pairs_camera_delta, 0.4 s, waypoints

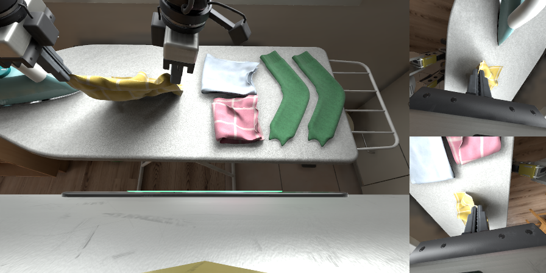R -57 -121 390, -22 40 89, 0 91 -41, 2. L -280 -124 383, 0 40 92, 0 -92 40, 2. Base. Head 0 66. Camera 1324, 0 -41 -91

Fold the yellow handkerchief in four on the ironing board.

R: position x=-1 y=+16 z=+1 rotation rx=+0.2 ry=+1.1 rz=-0.5 grip=-1 | L: position x=+0 y=+16 z=+1 rotation rx=-0.1 ry=+0.0 rz=+0.0 grip=+1 | base forward=+0 left=+0 turn_left=+0.0
